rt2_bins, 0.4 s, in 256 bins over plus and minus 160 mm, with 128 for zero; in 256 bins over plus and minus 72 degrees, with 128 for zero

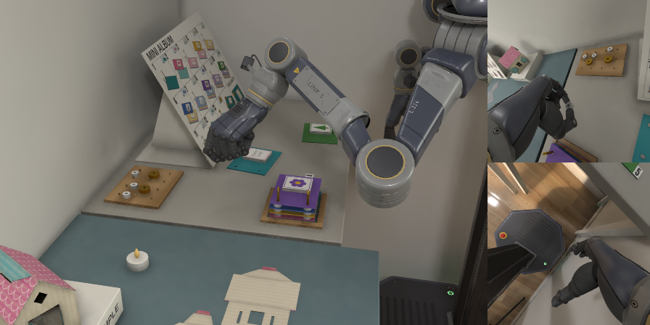R 102 -169 762, -65 4 -76, 76 7 -64, 96, tips 15 -12 123, 21 106 124, 4 106 125, -13 107 122, -28 104 102. L 510 288 885, 4 -3 -100, -75 -66 0, 3, tips 18 -33 106, 19 -59 108, 6 -45 63, -10 -42 56, -22 -42 51. Base. Camera 273 1249 1401, 19 -87 -46, -98 -21 0

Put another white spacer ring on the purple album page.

0 128 128 128 128 128 128 0 128 128 128 128 128 128 128 128 128 128 128 128 128 128 128 52 149 129 128 128 132 255 128 128 128 128 128 128 128 128 128 128 128 128 128 128 128 128 128 128
